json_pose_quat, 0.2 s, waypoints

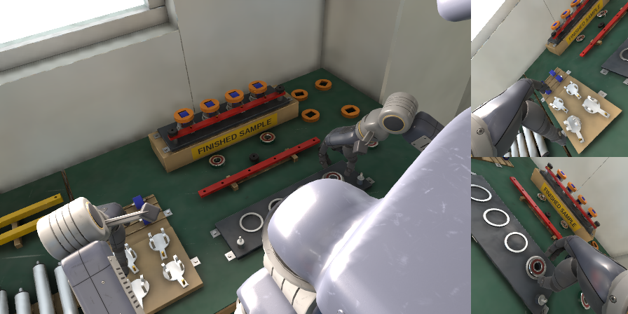R 415 -150 61, -1 -1 -100, 95 32 -1, 44, tips 16 16 125, 24 74 126, 6 74 126, -10 40 66, -22 39 60. L 423 401 151, 0 0 -100, -96 28 0, 96, tips 15 12 123, 23 -106 124, 6 -106 125, -10 -40 66, -21 -39 60. Base. Camera -83 385 760, 66 -33 -68, -51 -86 -8
{"right": {"position": [0.415, -0.150, 0.061], "rotation": [0.001, -0.582, -0.813, 0.004], "gripper": 0.044, "thumb": [0.016, 0.016, 0.125], "index": [0.024, 0.074, 0.126], "middle": [0.006, 0.074, 0.126], "ring": [-0.010, 0.040, 0.066], "little": [-0.022, 0.039, 0.060]}, "left": {"position": [0.423, 0.401, 0.151], "rotation": [0.000, -0.601, 0.799, 0.001], "gripper": 0.096, "thumb": [0.015, 0.012, 0.123], "index": [0.023, -0.106, 0.124], "middle": [0.006, -0.106, 0.125], "ring": [-0.010, -0.040, 0.066], "little": [-0.021, -0.039, 0.060]}, "base": [0.000, 0.000, 0.000]}

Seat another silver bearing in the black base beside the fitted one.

{"right": {"position": [0.429, -0.200, 0.076], "rotation": [-0.001, -0.582, -0.813, 0.003], "gripper": 0.058, "thumb": [0.015, 0.011, 0.124], "index": [0.023, 0.084, 0.125], "middle": [0.006, 0.084, 0.125], "little": [-0.021, 0.039, 0.060]}, "left": {"position": [0.422, 0.402, 0.151], "rotation": [0.001, -0.601, 0.799, 0.000], "middle": [0.005, -0.106, 0.125]}}
